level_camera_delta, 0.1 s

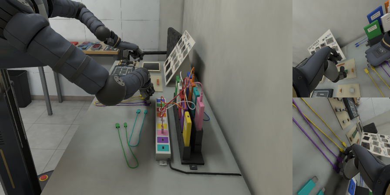R 16 525 1024, 34 94 6, -18 0 98, 4, tips 17 33 105, 18 60 107, 6 44 71, -10 40 63, -21 39 57. L -51 351 1133, 29 95 7, -93 30 -22, 11, tips 17 -28 106, 17 -66 108, 7 -44 74, -10 -41 66, -21 -39 60. Base. Camera 1265, 0 44 90, 100 -1 0

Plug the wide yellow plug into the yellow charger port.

R504500501500500500496t502503498i501495498m500500497r500500497l501501497 L500500500500500500501t500500500i500500500m500500500r500500500l500500500 B500500500
